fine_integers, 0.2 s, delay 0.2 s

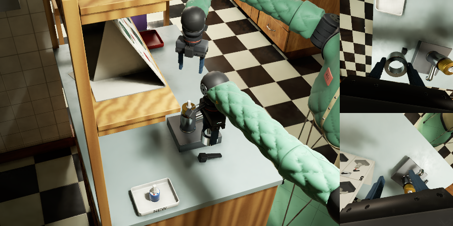R 670 -134 226, 0 0 -100, -90 44 0, 66. L 659 177 182, 0 0 -100, 17 -99 0, 56. Base. Camera 932 1125 1185, -11 -72 -68, -99 14 1
66970,-13446,22586,16669,-26598,8,6643,65925,17700,18197,31278,2643,62,5603,0,0,0

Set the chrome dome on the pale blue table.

67926,-8796,22349,4110,-31186,94,6643,65095,22338,9512,31296,2641,46,4193,-1,8,6
